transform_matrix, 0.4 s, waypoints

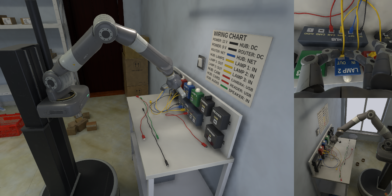R 791 156 178, 50 21 -84, -26 96 8, 8, tips 0 -18 158, 30 94 176, 0 13 161, -30 95 176. Camera 507 -860 671, 4 89 -45, 100 -4 -1
matrix: -0.827 -0.256 0.500 0.791 -0.174 0.963 0.205 0.156 -0.534 0.083 -0.841 0.178; gripper: 0.008; thumb: 0.000 -0.018 0.158; index: 0.030 0.094 0.176; middle: 0.000 0.013 0.161; ring: -0.030 0.095 0.176

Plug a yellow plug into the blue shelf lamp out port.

matrix: -0.774 -0.284 0.566 0.797 -0.177 0.955 0.237 0.156 -0.608 0.083 -0.790 0.178; gripper: 0.000; thumb: 0.000 -0.003 0.149; index: 0.030 0.094 0.177; middle: 0.000 -0.011 0.144
